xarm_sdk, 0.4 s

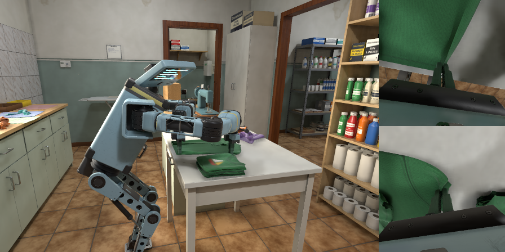R 569 -191 835, 0 0 -100, 1 -100 0, 6. L 276 -122 840, 1 0 -100, 0 -100 0, 4. Base. Camera 61 -1280 1291, 22 94 -25, 97 -23 1
right.set_servo_cartesian([569.4, -191.3, 834.5, -179.8, 0.0, 0.4])
right.set_gripper_position(45)
left.set_servo_cartesian([276.5, -121.9, 840.1, 180.0, -0.4, 0.2])
left.set_gripper_position(31)
base.move(0.0, 0.0, 0.0)

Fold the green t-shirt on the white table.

right.set_servo_cartesian([568.6, -188.8, 838.5, -180.4, -0.5, 0.3])
right.set_gripper_position(22)
left.set_servo_cartesian([276.7, -120.8, 842.1, 179.5, -0.3, 0.2])
left.set_gripper_position(0)
base.move(0.0, 0.2, 0.0)
